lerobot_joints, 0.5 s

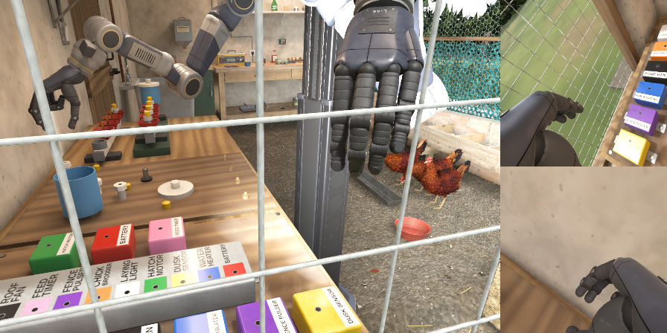R joints 3 42 -31 79 0 -78 37, 628 -76 1036, 10 6 -99, 99 -14 9, 37, tips 15 21 124, 23 73 126, 6 73 125, -10 40 66, -22 39 60. L joints 100 45 -48 109 38 -97 10, 322 552 1110, 0 0 -100, -77 -64 0, 96, tips 15 12 123, 21 -106 124, 4 -106 125, -13 -107 122, -28 -104 102. Torso joints 704. Base. Camera 578 801 1221, -43 -82 -38, -88 47 -2
{"right_j1.pos": 2.8, "right_j2.pos": 41.8, "right_j3.pos": -30.6, "right_j4.pos": 78.7, "right_j5.pos": -0.5, "right_j6.pos": -78.3, "right_j7.pos": 37.2, "right_grip.pos": 39, "right_thumb_x.pos": 15.2, "right_thumb_y.pos": 20.5, "right_thumb_z.pos": 124.0, "right_index_x.pos": 23.4, "right_index_y.pos": 72.9, "right_index_z.pos": 125.6, "right_middle_x.pos": 6.0, "right_middle_y.pos": 73.1, "right_middle_z.pos": 125.4, "right_ring_x.pos": -9.9, "right_ring_y.pos": 40.3, "right_ring_z.pos": 66.1, "right_little_x.pos": -21.6, "right_little_y.pos": 39.0, "right_little_z.pos": 60.0, "left_j1.pos": 100.3, "left_j2.pos": 45.2, "left_j3.pos": -48.1, "left_j4.pos": 109.4, "left_j5.pos": 38.2, "left_j6.pos": -96.6, "left_j7.pos": 9.6, "left_grip.pos": 100, "left_thumb_x.pos": 15.0, "left_thumb_y.pos": 12.0, "left_thumb_z.pos": 123.1, "left_index_x.pos": 21.1, "left_index_y.pos": -105.7, "left_index_z.pos": 124.2, "left_middle_x.pos": 4.0, "left_middle_y.pos": -106.2, "left_middle_z.pos": 125.3, "left_ring_x.pos": -12.5, "left_ring_y.pos": -106.9, "left_ring_z.pos": 121.5, "left_little_x.pos": -28.1, "left_little_y.pos": -104.4, "left_little_z.pos": 102.2, "t1.pos": 704.1, "forward.pos": 0.0, "left.pos": 0.0, "turn_left.pos": 0.0}

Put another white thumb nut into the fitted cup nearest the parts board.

{"right_j1.pos": 6.5, "right_j2.pos": 43.1, "right_j3.pos": -51.5, "right_j4.pos": 74.1, "right_j5.pos": 4.0, "right_j6.pos": -76.2, "right_j7.pos": 52.5, "right_grip.pos": 39, "right_thumb_x.pos": 14.8, "right_thumb_y.pos": 20.0, "right_thumb_z.pos": 124.4, "right_index_x.pos": 23.4, "right_index_y.pos": 72.9, "right_index_z.pos": 125.6, "right_middle_x.pos": 6.0, "right_middle_y.pos": 72.4, "right_middle_z.pos": 125.5, "right_ring_x.pos": -9.9, "right_ring_y.pos": 40.3, "right_ring_z.pos": 66.7, "right_little_x.pos": -21.5, "right_little_y.pos": 39.1, "right_little_z.pos": 60.1, "left_j1.pos": 100.3, "left_j2.pos": 45.2, "left_j3.pos": -48.1, "left_j4.pos": 109.4, "left_j5.pos": 38.2, "left_j6.pos": -96.6, "left_j7.pos": 9.6, "left_grip.pos": 100, "left_thumb_x.pos": 15.0, "left_thumb_y.pos": 12.0, "left_thumb_z.pos": 123.1, "left_index_x.pos": 21.1, "left_index_y.pos": -105.7, "left_index_z.pos": 124.2, "left_middle_x.pos": 4.0, "left_middle_y.pos": -106.2, "left_middle_z.pos": 125.3, "left_ring_x.pos": -12.5, "left_ring_y.pos": -106.9, "left_ring_z.pos": 121.5, "left_little_x.pos": -28.1, "left_little_y.pos": -104.4, "left_little_z.pos": 102.2, "t1.pos": 704.2, "forward.pos": 0.0, "left.pos": 0.0, "turn_left.pos": 0.0}
